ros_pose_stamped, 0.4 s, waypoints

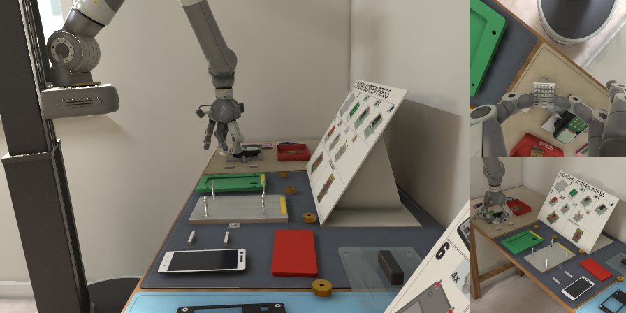R 484 -124 54, 0 0 -100, -15 99 0, 30, tips 0 -34 158, 30 111 167, 0 19 161, -30 111 167. Camera 146 -1203 326, 31 92 -25, 94 -33 -6
pose: {position: {x: 0.4836, y: -0.1237, z: 0.0540}, orientation: {x: -0.077, y: 0.997, z: 0.001, w: 0.002}}
gripper: {position: 0.0304}
thumb: {thumb_x: 0.0000, thumb_y: -0.0344, thumb_z: 0.1584}
index: {index_x: 0.0303, index_y: 0.1112, index_z: 0.1669}
middle: {middle_x: 0.0000, middle_y: 0.0193, middle_z: 0.1606}
ring: {ring_x: -0.0303, ring_y: 0.1114, ring_z: 0.1670}

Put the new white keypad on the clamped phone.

pose: {position: {x: 0.5288, y: -0.0620, z: 0.0586}, orientation: {x: 0.114, y: 0.993, z: 0.005, w: -0.003}}
gripper: {position: 0.0159}
thumb: {thumb_x: 0.0000, thumb_y: -0.0315, thumb_z: 0.1573}
index: {index_x: 0.0303, index_y: 0.1117, index_z: 0.1664}
middle: {middle_x: 0.0000, middle_y: 0.0153, middle_z: 0.1592}
ring: {ring_x: -0.0303, ring_y: 0.1111, ring_z: 0.1672}
